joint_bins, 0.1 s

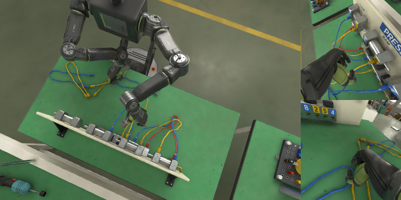R joints 84 -7 -108 113 -132 107 -14, 347 93 871, 21 28 -94, 79 -61 0, 14, tips 17 26 106, 17 67 108, 7 43 74, -10 40 66, -22 39 59. L joints 117 47 -108 81 -93 94 -49, 572 333 1085, 29 -34 -90, 5 -93 37, 15, tips 17 -26 106, 17 -68 107, 6 -44 74, -10 -40 66, -22 -39 60. Torso joints 401. Base. Camera 653 462 2110, -22 -9 -97, -39 92 0

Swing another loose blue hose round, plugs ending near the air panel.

126 129 128 127 125 128 126 36 128 129 128 128 127 128 128 128 128 128 128 128 128 128 128 128 128 128 128 128 128 128 39 128 128 128 128 128 128 128 128 128 128 128 128 128 128 128 127 128 128 128
